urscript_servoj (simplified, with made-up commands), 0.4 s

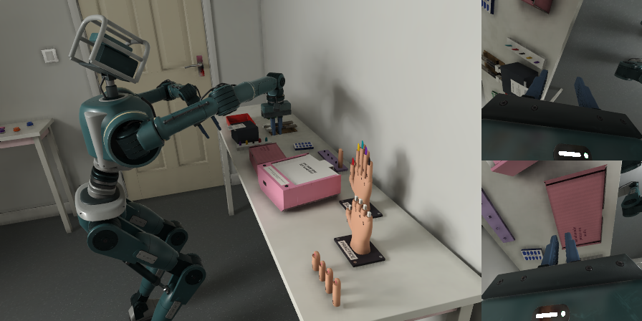R joints 108 13 -114 50 -62 85 -45, 609 -124 148, 1 5 -100, -97 22 0, 14. L joints 88 39 -79 128 70 -95 -6, 409 102 125, 40 -4 -91, -91 5 -41, 53. Torso joints 281. Base. Camera -28 -1334 662, 33 85 -42, 91 -40 -9
right: servoj([1.8833, 0.2247, -1.9857, 0.8694, -1.0859, 1.4863, -0.7799])
right: rq_move(222)
left: servoj([1.5308, 0.6720, -1.3832, 2.2392, 1.2297, -1.6649, -0.1076])
left: rq_move(132)
set_torso([0.281])
set_base([0.000, 0.000, 0.0000])

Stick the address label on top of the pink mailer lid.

right: servoj([1.9130, 0.2701, -2.0040, 0.9238, -1.1062, 1.5036, -0.7522])
left: servoj([1.4369, 0.9775, -1.4275, 2.3689, 0.8859, -1.4480, -0.2450])
left: rq_move(147)
set_base([0.000, 0.000, -0.0001])
